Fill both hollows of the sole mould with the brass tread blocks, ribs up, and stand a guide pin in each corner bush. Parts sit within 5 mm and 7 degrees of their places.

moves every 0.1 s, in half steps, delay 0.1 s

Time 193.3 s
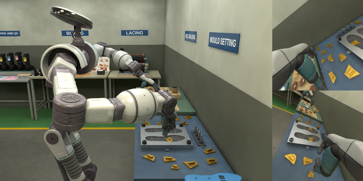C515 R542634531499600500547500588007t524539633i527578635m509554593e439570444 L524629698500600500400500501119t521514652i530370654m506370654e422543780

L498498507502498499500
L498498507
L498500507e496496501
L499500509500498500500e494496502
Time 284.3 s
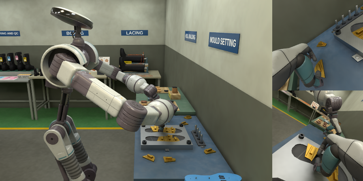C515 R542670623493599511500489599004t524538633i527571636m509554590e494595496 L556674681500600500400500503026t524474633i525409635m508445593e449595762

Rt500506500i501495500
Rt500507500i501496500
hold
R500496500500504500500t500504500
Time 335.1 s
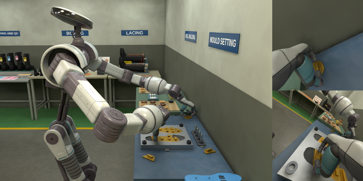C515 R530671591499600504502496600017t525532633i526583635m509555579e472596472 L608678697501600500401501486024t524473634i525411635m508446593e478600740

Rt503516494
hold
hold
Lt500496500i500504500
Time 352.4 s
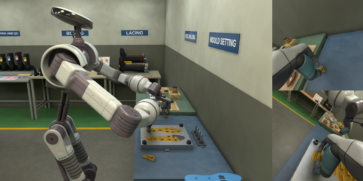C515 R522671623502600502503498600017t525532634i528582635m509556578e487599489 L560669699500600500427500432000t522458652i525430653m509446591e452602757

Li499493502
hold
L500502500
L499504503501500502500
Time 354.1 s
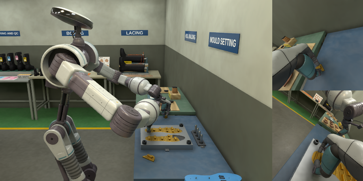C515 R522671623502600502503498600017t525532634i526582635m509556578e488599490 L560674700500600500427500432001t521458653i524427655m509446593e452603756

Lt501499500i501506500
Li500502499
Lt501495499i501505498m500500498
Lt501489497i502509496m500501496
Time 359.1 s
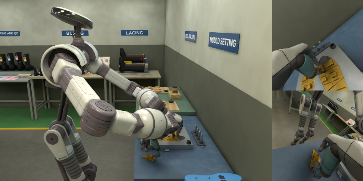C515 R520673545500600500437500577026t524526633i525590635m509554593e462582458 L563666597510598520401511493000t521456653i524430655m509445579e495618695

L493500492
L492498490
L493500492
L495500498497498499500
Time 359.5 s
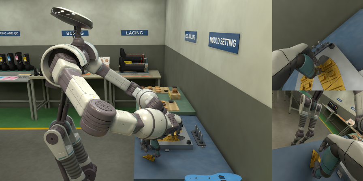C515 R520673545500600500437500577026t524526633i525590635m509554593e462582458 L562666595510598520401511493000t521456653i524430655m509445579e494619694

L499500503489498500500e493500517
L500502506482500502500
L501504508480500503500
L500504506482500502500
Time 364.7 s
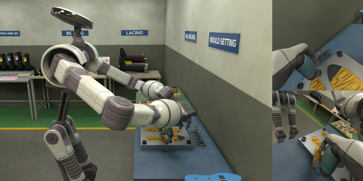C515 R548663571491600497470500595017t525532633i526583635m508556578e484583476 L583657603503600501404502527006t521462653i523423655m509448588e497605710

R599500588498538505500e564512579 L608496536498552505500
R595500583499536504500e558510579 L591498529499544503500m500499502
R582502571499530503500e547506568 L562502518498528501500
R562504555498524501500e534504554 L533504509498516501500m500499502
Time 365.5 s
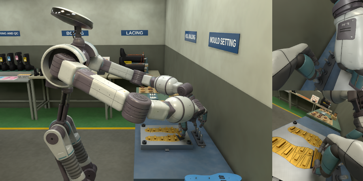C515 R572665593485599499502501600017t525532633i526583635m508556578e499587498 L603657610500600500418500558007t521461653i523423655m509446593e503596708

hold
hold
L501502502
hold
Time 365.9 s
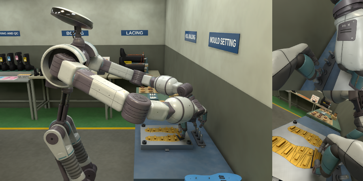C515 R572665593486599499501501600017t525532633i526583635m508556578e499587498 L603657610500600500418500558007t521461653i523423655m509446593e503596708

hold
Lt500506502i500491502m499499506
Lt500523504i500477503m498495527
Lt500538502i504463502m498467552
Lt501540498i508461498m500439552
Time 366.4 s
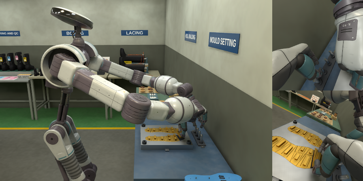C515 R572665593486599499501501600017t525532633i526583635m508556578e499587498 L603657610500600500418500558030t521476656i524406658m507445611e503596708

Lt501531495i507473496m502432531
Li507485496m502461509
Lm501480500
Li502497499
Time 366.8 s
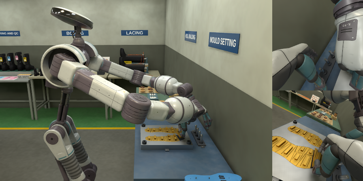C515 R572665593486599499501501600017t525532633i526583635m508556578e499587498 L603657610500600500418500558117t522513652i533373655m509376655e503596708

Lt500498501i500501500m500503500
R500502500503498501500 L500502500t500494501i500504500m500510500
R501506502 L500504500t500491501i500507500m500512500
R501510502501498502500 Lt500489501i501506499m500510500
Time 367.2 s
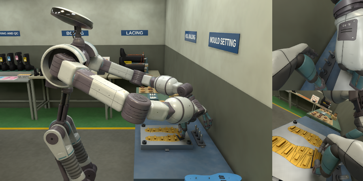C515 R572666593485599500501500600017t525532633i526583635m508556578e499588499 L604657610500600500418500558111t522511653i533380657m509379655e503596708

R500510500 Lt500489501m500510500
R500510500 Li500504499m500511500
R500510500 Lt499496498i500507499m500511500
R500508500 Lt499494499i500509499m500511500
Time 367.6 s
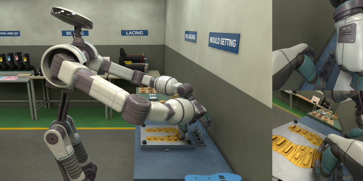C515 R572668593485599500500500600017t525532633i526583635m508556578e499589500 L604658610500600500418500558088t522498654i534386655m509393655e503596708

R500506500 Lt500492500i500510500m500511500
R503502501 Lt500490500i500510500m500511500
R506500500 Lt500489500i500511500m500511500
R506498500 Lt500490500i500511500m500511500
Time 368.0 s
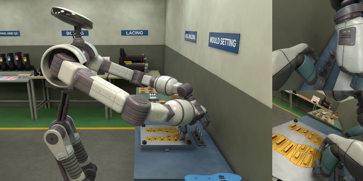C515 R573669593485599500500500600017t525532633i526583635m508556578e499590501 L604658610500600500418500558065t521488653i534399655m509407655e503596708

R504500501501500497500 Lt500490500i500511500m500511500
R502500499502500493500 Lt500490500i500511500m500505500
R499502498502500489500 L499500498t500490500i500511500m500504500
R497502499504500486500 Lt500489500i500505500
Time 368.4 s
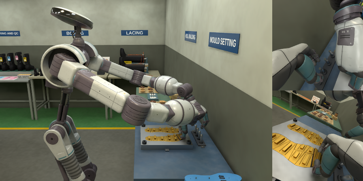C515 R573670593488599501500499600017t525532633i526583635m508556578e498590499 L603658610500600500418500558040t521476653i534413655m509418655e503596708

R497502497504500486500 Lt500494500m500501500
R497502499502500487500t500516494i503483492 Lt500497499i500502499m500502499
R497504499500500489500 Lt500499500i500502500m501500500
R499506498 Lt500497500i500502500
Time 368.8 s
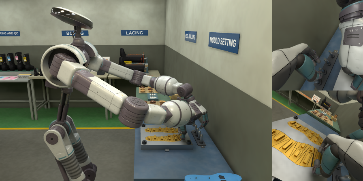C515 R573670593498600502500498600017t525532633i526583635m508556578e496591495 L603658610500600500418500558029t522468653i534418654m509420654e503596708

R499504498 Lt500496499m500502499
R499502498502500499500 Lt500499500m499500500
L500500500t500498500m500501500
Lt500495499i500503499m500502499
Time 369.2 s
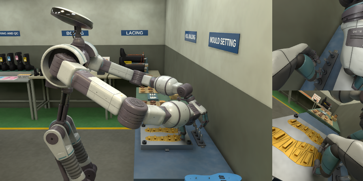C515 R573671593499600503500497600017t525533633i526583635m508556578e495591494 L603658610500600500418500558025t522465653i534419654m509420654e503596708

Lt499500500i500499500m500499500
Rt500511496i502487495 Lt500501500i500499500
Rt500503499i501496499 Lt500502501i500499501m500498501
Rt500499500i500501500 L497502499499500498500
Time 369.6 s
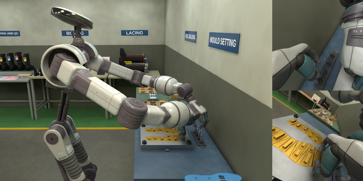C515 R573671593499600503500497600017t525532633i526583635m508556578e495591494 L603658610500600500418500558024t521464653i534419654m509420654e503596708

R499498498
Rt500499500
Rt500499500i500500499
R500498500t500496501i500502499
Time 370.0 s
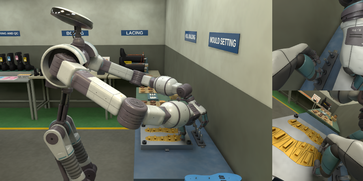C515 R573671593499600503500497600020t525531634i525586636m508556578e495591494 L603658610501600500418501558025t521464653i534420655m509419654e502597708

R502492499t500494500i499506499m500499505e504490499
R505480496500504500500t500496499m500498509e504482494
R519454487500516500500i499503500m500499510e500470481
R535432473498534501500m500500508
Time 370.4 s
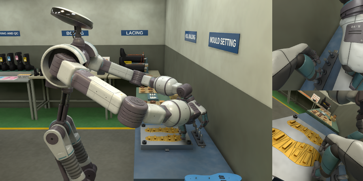C515 R575666592499600503505497600026t525526633i525591635m508554587e495588492 L603658610501600500418501558025t521464653i534420655m509419654e502597708

R557420452498554501500t499500500i500499500m500501505
R575422442498568501500m500500503
R585444434497578499500m500500502e495442468
R585470434497578499500e502450480
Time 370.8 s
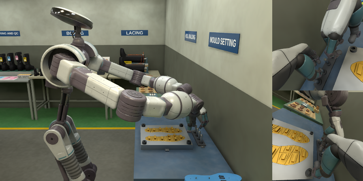C515 R589651580499600501549499587026t524526633i525590635m508554592e494576485 L603658610501600500418501558025t521464653i534420655m509419654e502597708

R578488438497572499500
R567498449497560499500
R544500468497540499500
R522500484497522499500
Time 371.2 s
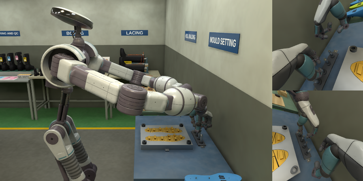C515 R603649570499600501581500559026t524526633i525590635m508554593e495572484 L603658610501600500418501558025t521464653i534420655m509419654e502597708

R508502493
hold
hold
hold
Rt500499502i500502503m500500502
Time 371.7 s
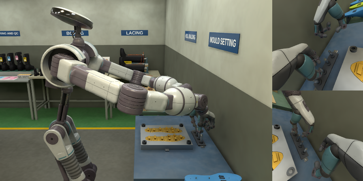C515 R604650569500600500583500556026t524526633i525590635m508554593e495571485 L603658610501600500418501558025t521464653i534420655m509419654e502597708

Rt501493511i500511513m499502516
Rt501478519i501525519m498516541
Rt500468517i506532514m499553556
Rt498471508m501564542
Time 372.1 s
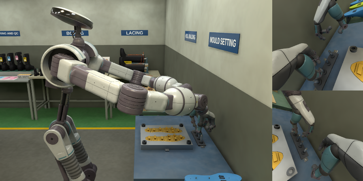C515 R604650569500600500583500556070t525505653i526617654m507572637e495571485 L603658610501600500418501558025t521464653i534420655m509419654e502597708

Rt497483500i507509501m502555519
Rt498492498i505505499m502530502
Ri503503499m501513499
hold
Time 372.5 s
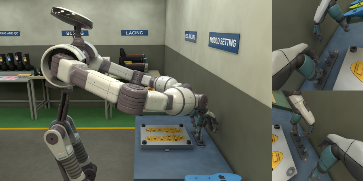C515 R604650569500600500583500556119t522487652i533628654m509628655e495571485 L603658610501600500418501558025t521464653i534420655m509419654e502597708

L502502499
Rm500501500 L504506499
L502516499501502502500
L500524500
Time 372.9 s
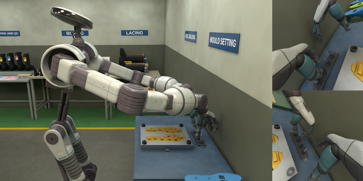C515 R604650569500600500583500556119t522486652i533627655m509630654e495571485 L603660610500600500419500558025t521464653i534420655m509419654e503597707

L500524500500500500500
L500522500
L500516500
L500510500
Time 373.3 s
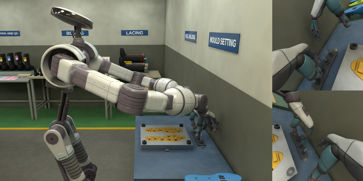C515 R604650569500600500583500556119t522486652i533627655m509630654e495571485 L604664610500600500419500558025t521464653i534420655m509419654e502599706

L500504500
hold
Lt500497500i500503500m500502500
L500500500t500494500i500506500m500505500
Li500506500m500505500
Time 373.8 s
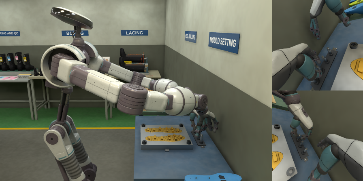C515 R604650569500600500583500556119t522486652i533627655m509630654e495571485 L604665610500600500419500558022t521463653i534421655m509420655e502599706

Lt500495500i500506500m500505500
Lt500496500i500506500m500505500
Lt500496500i500506500m500505500
Lt500495500i500507500m500505500
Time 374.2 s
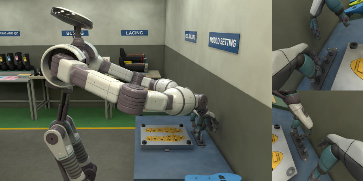C515 R604650569500600500583500556119t522486652i533627655m509630654e495571485 L604665610500600500419500558008t522457653i534429655m509427655e502599706

Lt500498500i500506500m500505500
Li500502499m500501499
Lt501491497i499504498m500503498
Lt502484495i498506497m500505497
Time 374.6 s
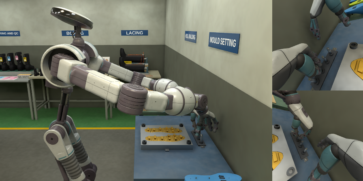C515 R604650569500600500583500556119t522486652i533627655m509630654e495571485 L604665610500600500419500558004t521456654i534433655m509430655e502599706

Lt502481493i498508496m499508496
Lt502483494i498508497
Li498508497m499509496
hold
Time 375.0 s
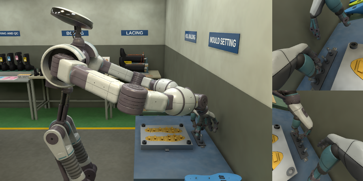C515 R604650569500600500583500556119t522486652i533627655m509630654e495571485 L604665610500600500419500558000t522452652i534435654m508430654e502599706

Lt501485495
hold
hold
R499500503t499507501i500499500m500498500 L500490500
R500502506t499510501i500496500m500494500 L500478500
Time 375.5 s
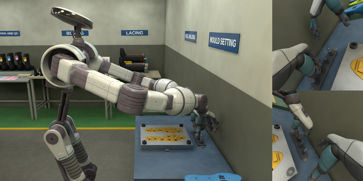C515 R604650569500600500583500556119t522488652i533625655m509630654e495571485 L604664610500600500419500558000t522452653i534435654m508430654e502599706

R500504519t500512501i500494499m500491500 L496456501
R500506530t500511500i501495498m500489500 L486442503
R501508538t500511500m500489500 L464446511
R499508540t500511500i500495499m500489500e516500522 L433462521499500498500e473488562
